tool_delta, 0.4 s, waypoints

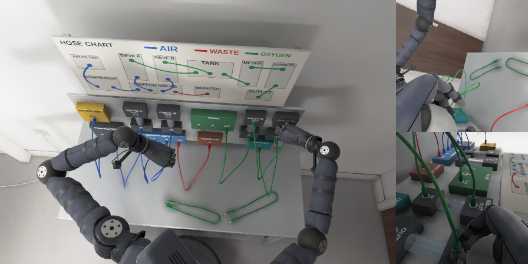R 352 1084 517, 3 60 80, -100 0 4, 1, tips 18 36 124, 17 57 126, 6 45 63, -10 43 56, -22 42 51. L -123 1070 382, 26 91 33, -79 0 61, 19, tips 15 -23 124, 15 -71 126, 6 -43 74, -10 -40 66, -22 -39 59. Base. Camera 1442, 0 91 42, 100 1 0

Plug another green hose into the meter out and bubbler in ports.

R502500499500500500499t501528487i505469484m500500500r500500500l501499500 L497501503500500500500t500500501i500500500m500499500r500500500l501500500 B500500501
